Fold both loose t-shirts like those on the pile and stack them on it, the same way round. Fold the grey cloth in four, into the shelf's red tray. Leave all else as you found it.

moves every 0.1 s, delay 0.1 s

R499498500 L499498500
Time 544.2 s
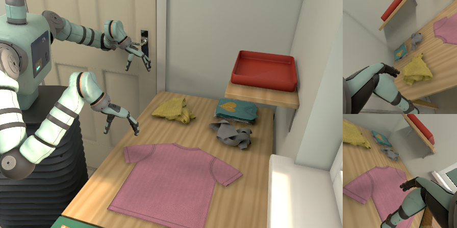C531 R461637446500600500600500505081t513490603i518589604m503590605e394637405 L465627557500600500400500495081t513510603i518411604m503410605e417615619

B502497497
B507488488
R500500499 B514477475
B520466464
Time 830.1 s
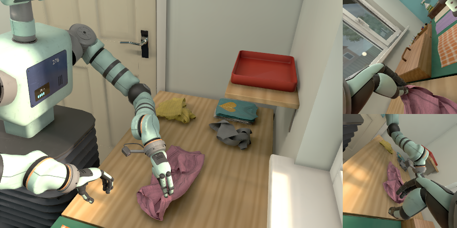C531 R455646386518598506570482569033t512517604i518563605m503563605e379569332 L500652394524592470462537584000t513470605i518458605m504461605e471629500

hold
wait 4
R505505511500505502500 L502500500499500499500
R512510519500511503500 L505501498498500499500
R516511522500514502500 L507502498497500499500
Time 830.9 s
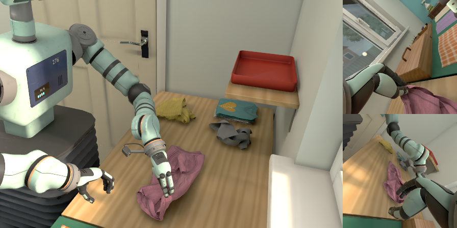C531 R455647388517598506573483567033t512517604i518563605m503563605e381571331 L501652393524592469462538584000t513470605i518458605m504461605e471629500

R517511523500516502500 L508502498497500498500
R517511524501517502500 L507502498497500498500
R517511524501516502500i500499500 L507502498497500498500
R517512524501516503500 L507502498497500499500
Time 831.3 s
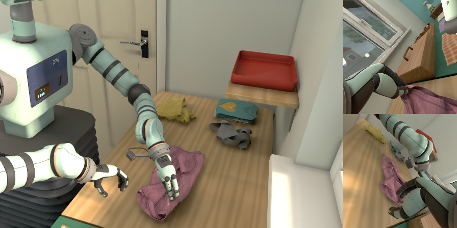C531 R463653397514599503587486548033t512517604i518563605m503563605e392587331 L505654392526590466463542583000t513470605i518458605m504461605e471630499

R517512524500516503500 L508502497497500499500
R517512524500515503500 L508501497497500498500
R516512524501515503500m500499500 L507501498497500498500
R516512524500516503500 L507502498497500498500
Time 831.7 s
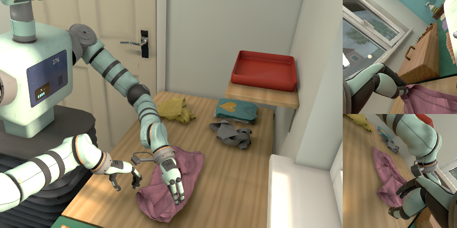C531 R471659407509600501596491526033t512516604i518562605m503563605e407602338 L509656390528588462464546581000t513470605i518458605m504461605e471629498

R517511525500515503500 L506503497497498497500
R513512518499510503500e524517522 L507507497497496496500
R506513509499505502500e512510513 L507512498496495496500
R501514503499502501500e504508507 L507515498496495495500
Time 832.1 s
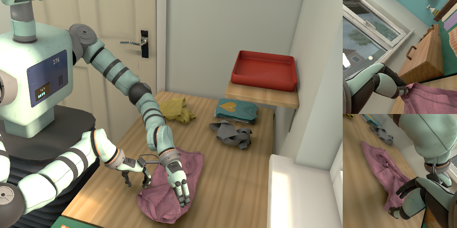C531 R477666416506600501600494504033t512516604i518562605m503562605e417614348 L512657389527587458465549580000t513470605i518458605m504461605e472628497

R500515501499501501500 L508515499495495495500
R500516501499501501500 L508515500495495496500
R500516501499501501500 L509515500495496495500
R499511501 L506510501496497496500
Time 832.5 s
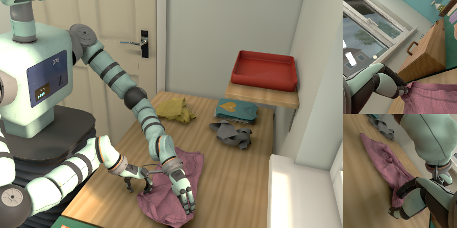C531 R478674417504600501600496501033t512516604i518562605m503562605e418619351 L516664388532584456462554575000t513470605i518458605m504461605e467631493

hold
Rt501501500
L500499501
hold
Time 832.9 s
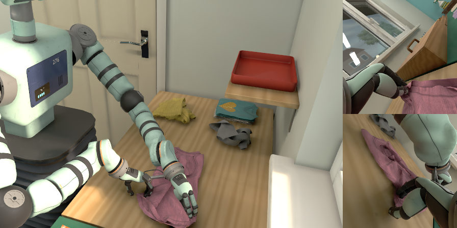C531 R478677417504600500600496501032t512517604i518562605m503562605e417620352 L518667388534582455462556573000t513470605i518458605m504461605e465633492

hold
R500499501i500499500
Rt501506499i500496499m500498499
Rt501513498i499491498m500496499
Rt502521495i499487497m500493498
Ri499488497m500494499
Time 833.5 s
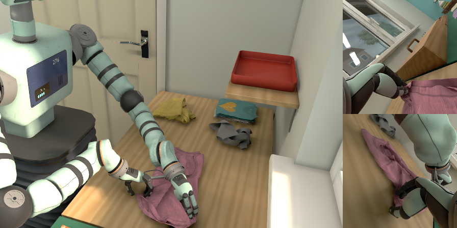C531 R478677417504600500600496501026t513521604i518558605m503560604e417620352 L518667388534582455462556573000t513470605i518458605m504461605e465633491

R500498501t500492502i501506502m500501502
R500498501t499489504i501507503m500503502
Rt499493503i501503502m500501501
R501499500t500506499i500495499m500498500
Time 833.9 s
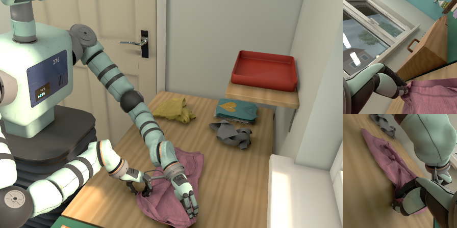C531 R478677417504600500600496501016t513527603i517554605m503556605e417620352 L518667388534582455462556573000t513470605i518458605m504461605e465633491

Rt501513496i500491497m500495499
R501499500t501510497i500494498m500496499
Rt500503499i500498500m500498500
Rt500503499i500498500m500499500
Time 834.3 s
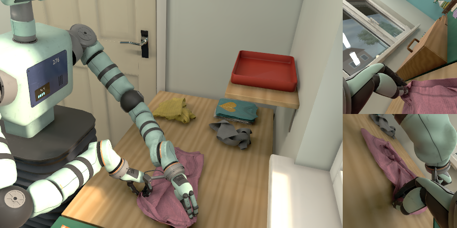C531 R478678417504600500600496501003t514535601i518548603m503553604e417621352 L518667388534582455462556573000t513470605i518458605m504461605e465633491

R500498501t500506498i499496499m500498500
R501498501t501510496i499493497m500496499
Rt501511496i499492497m500495499
R501498500
Rt502511495i500491497
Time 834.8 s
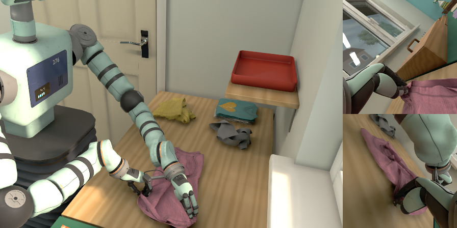C531 R478678417504600500600496501000t513536601i517547603m503550603e418621352 L518667388534582455462556573000t513470605i518458605m504461605e465633491

Rt502509496i500492497m501497499
R501498500
Rt502510496
Rm500497499
hold
R501498500i500491497m500496499
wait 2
R496495497500499500500t502511495i499491496m500496499
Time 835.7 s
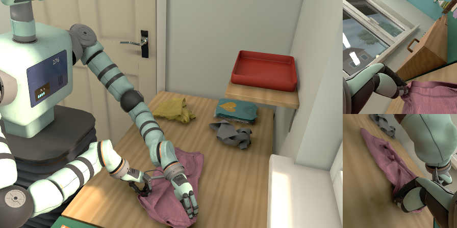C531 R479678417504600500600496501000t513539601i518545604m504548604e418620352 L518667388534583455461556573000t513470605i518458605m504461605e465632491

R491491493500497500500
R488488491501495500500
R487487491501495499500t502511495i498490496m500496498
R488489490500495499500
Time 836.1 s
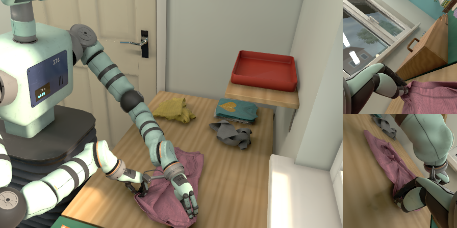C531 R475676414504600500600496505000t513540601i518545604m503548604e415618349 L518667388534583456460555573000t513470605i518458605m504461605e465632491

R488492490500493499500i499490496 L499498502
R488494490500493499500t502512495e488484486
R488494490500493499500m501495498
R489495490500492499500 L500498501499500499500
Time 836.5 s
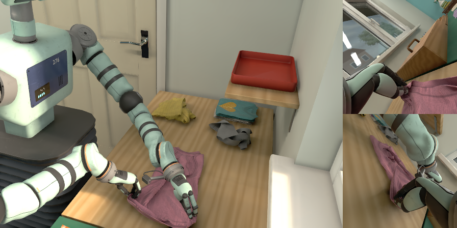C531 R470672410507600501599493515000t512540601i518545604m503547604e409612342 L518667388535582454462557573000t513470605i518458605m504461605e464634491

R489495490501493499500
R488494490501493499500i499489495 L499498502
R488495490500493499500
R493496495
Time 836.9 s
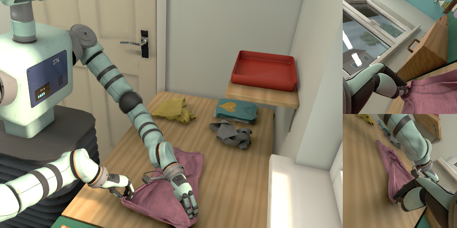C531 R466670405508600503596491526000t513540601i518544604m504548604e402606337 L518667388536581454462558572000t513470605i518458605m504461605e464634491

R497498499500499500500
hold
hold
hold
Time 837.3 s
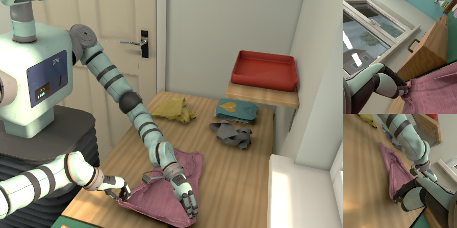C531 R464670403509600503595491529000t513540601i519544604m504548604e399603336 L518667388536581454463558572000t513470605i518458605m504461605e464634492

hold
hold
R500498500
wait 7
R498501501500498500500 L497500499502503501500
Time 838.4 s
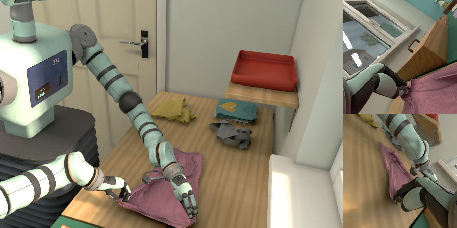C531 R464670403509600503595491529000t513540601i519544604m504548604e399603336 L518667388536581454463558572000t513470605i518458605m504461605e464634492

R497503500500497500500 L495502497503505502500
R497503499500497500500 L495504496503506502500
R497503498500496500500 L495503497503506501500
R497502498500497500500 L493497500503507501500
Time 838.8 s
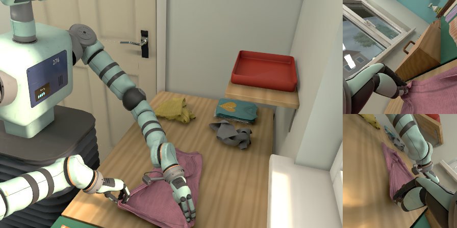C531 R463671402508600503594491534000t513540601i519544604m504548604e399603335 L516669386531584455467554577000t513470605i518458605m504461605e467630491

R497502499499498500500 L490492501504508502500
R497502499499498500500 L489491502504509502500
R498502499500498500500 L488492503504509501500
L486497503505509501500
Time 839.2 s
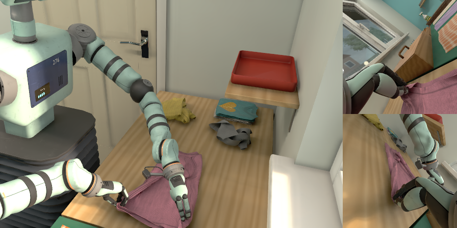C531 R462673401508600503592491537000t513540601i519544604m504548604e398602335 L512667386524587456476549584000t513470605i518458605m504461605e474621492

R499499501 L484501504505509502500
R499499501 L485502505505508501500
L485503505504508501500
L489504504503506501500
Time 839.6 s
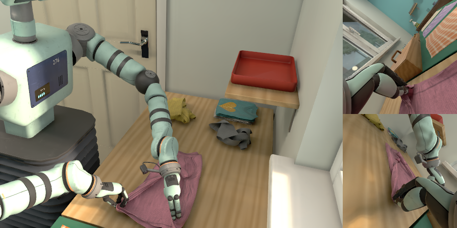C531 R462674401508600503592491538000t513540601i519544604m504548604e397602335 L506668387517590460486542590000t513470605i518458605m504461605e480612492

L491505503502503501500
L492506503502502500500
L492506503502503500500
L493505503
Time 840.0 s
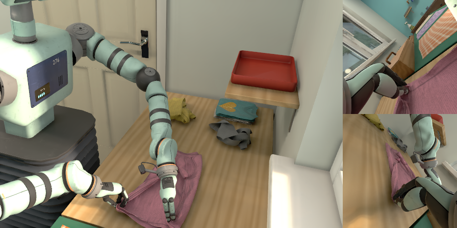C531 R462674401508600503592491538000t513540601i519544604m504548604e397602335 L503672388515592463491539592000t513470605i518458605m504461605e480609491

L494505503501502500500
L494503502t501481493i499511495m500503498
L495500501t500489497i500503498m499498499
L496499500t499501499i500491500m499489500
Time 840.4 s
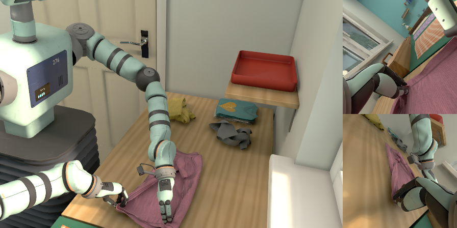C531 R462674401508600503592491538000t513540601i519544604m504548604e397602335 L501674389514592463493538592000t514470605i519458606m504461605e480609490

L496499500t499497499i499496499m499493500
L493499500t499504499i498492499m500489500
L491499499t499502500i499496500m500496501
L491499499t500508500i499492500m500492500
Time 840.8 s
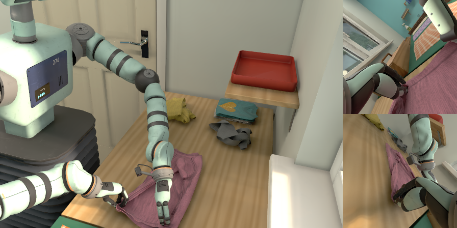C531 R462674401508600503592491538000t513540601i519544604m504548604e397602335 L499674388514592463493538592006t513470604i518451605m503451604e480610490

L491498499t500504501i500497501m500497501
L494489500t500508500i500494500m500493500
L498479501t500503500i500498500m500498500
L499476502t500506500i500495500m500495500
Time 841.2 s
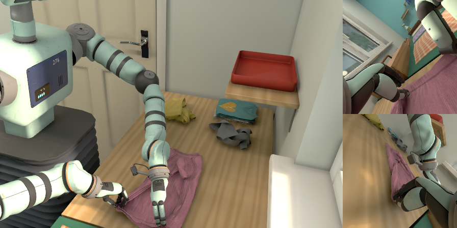C531 R462674401508600503592491538000t513540601i519544604m504548604e397602335 L496672387514592463493538592019t512476605i517445605m503444605e479612491

L501476503
R500497501500499500500 L509477512501501500500
R501495500500498500500 L516479522503503501500
R501495500 L520480527503504501500
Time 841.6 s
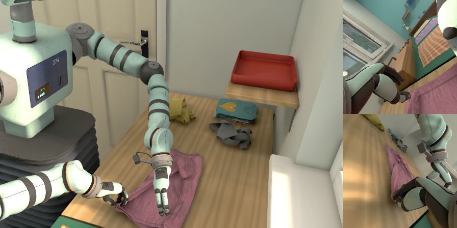C531 R462673400508600504592491539000t513540601i519544604m504548604e397602335 L499662390513593464494537593027t512481605i517441605m503441605e484604495

R501494500500499500500 L522480528503503500500
R501494499500498500500 L521480528503503500500
R501495499 L521480528504503500500
R504494498500498500500 L519484530504503500500
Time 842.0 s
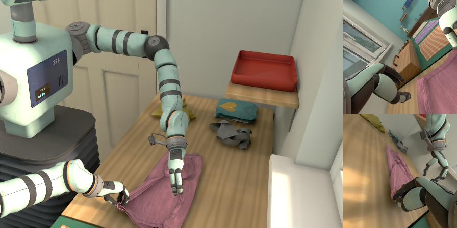C531 R463671400508600504591491541000t513540601i519544604m504548604e398599334 L509654402511594468499533595028t512481605i517441605m503441605e488581496

R508492497 L518488533505504500500
R510492498499498500500 L518490535505505500500e496476501
R510492497500497500500 L519490535505505500500e500486509
R510492497500498500500 L518491534505504500500e501490511
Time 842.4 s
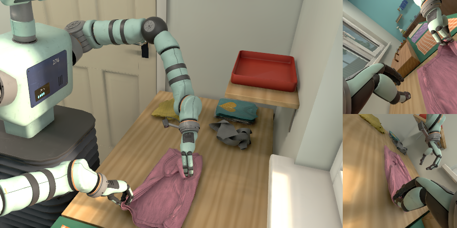C531 R467669398508600504589491544000t513540601i519544604m504548604e400596334 L517649417510596473505526596028t512481605i517441605m503441605e486565496

R510493497500498500500 L517492533505504500500e502494511
R509497497500498500500 L513494531504504500500e503498515
R509500497500498500500 L510498529504503499500e503500517
R509502497499497500500 L508499528503503499500e504503517
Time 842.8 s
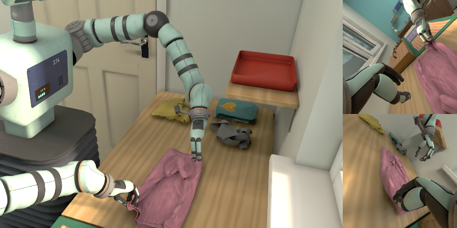C531 R471667396508600504588491547000t513540601i519544604m504548604e403593335 L524647431508597479511520597028t512481605i517441605m503441605e487562503

R510502497 L508499529503503500500e504505520
R510502497500498499500 L509499529503503500500e503505519
R509502498 L508499527503503500500e502505517
R505500499500499500500 L503499516
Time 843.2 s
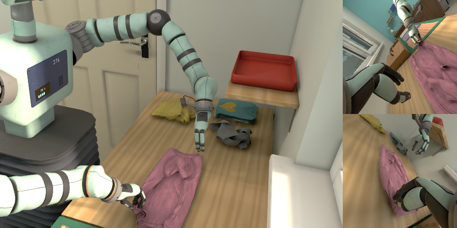C531 R476669395508600505586491550000t513540601i519544604m504548604e406592336 L528647444508598483516515598028t512481605i517441605m503441605e489563513

L500498505
hold
hold
hold
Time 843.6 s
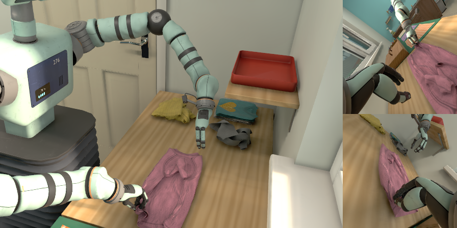C531 R477669395508600505586491550000t513540601i519544604m504548604e407591336 L529647446508598484516514598028t512481605i517441605m503441605e489563515

hold
R491499502500501500500
R482500502500503500500
R479500502500504500500
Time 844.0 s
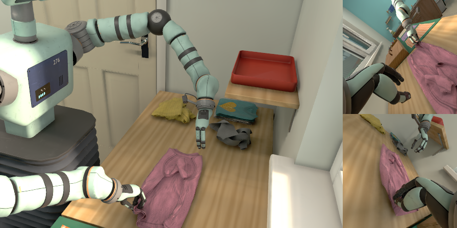C531 R475669395508600504587491549000t513540601i519544604m504548604e406592336 L529647446508598484516514598028t512481605i517441605m503441605e489563515

R479500503500503500500
R482502504500504500500
R486505503500505500500
R487507503500505500500
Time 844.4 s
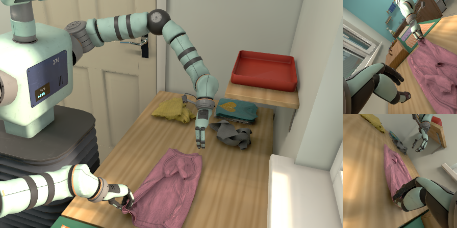C531 R466671396508600504590491543000t513540601i519544604m504548604e399595334 L529647446508598484516514598028t512481605i517441605m503441605e489563515

R486506504500505500500
R486506504500505500500
R487505503500505500500e494508501
R494498501
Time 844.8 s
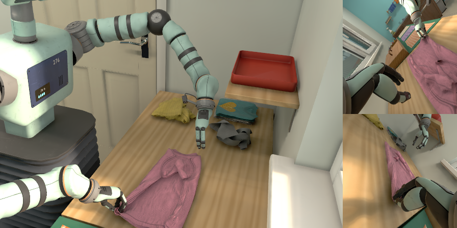C531 R461674397508600504593491536000t513540601i519544604m504548604e394601334 L529647446508598484516514598028t512481605i517441605m503441605e489563515

R500492499
R503490498
R503489498
R506489498
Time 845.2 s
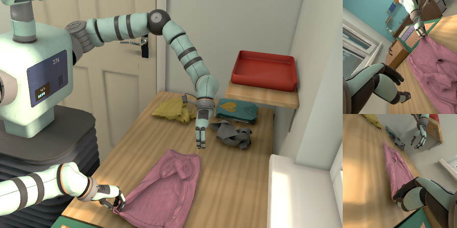C531 R461671396508600503593491535000t513540601i519544604m504548604e394599333 L529647446508598484516514598028t512481605i517441605m503441605e489563515

R510488497500498500500
R511488496
R512489496500498500500
R513493496500497500500
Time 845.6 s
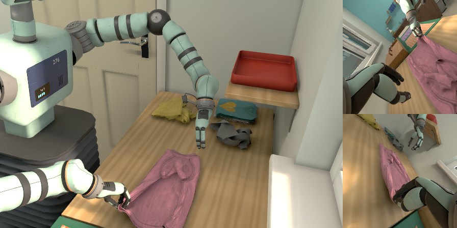C531 R465667394508600504593491537000t513540601i519544604m504548604e396595333 L529647446508598484516514598028t512481605i517441605m503441605e489563515

R514497496
R515498496500498499500
R515499496500498499500
R513504496499497500500
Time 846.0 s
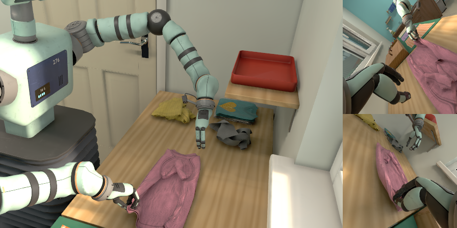C531 R472666392508600504591491540000t513540601i519544604m504548604e400592334 L529647446508598484516514598028t512481605i517441605m503441605e489563515

R512508496499497500500
R511509496500497500500
R510508497500497500500
R506504499500498500500
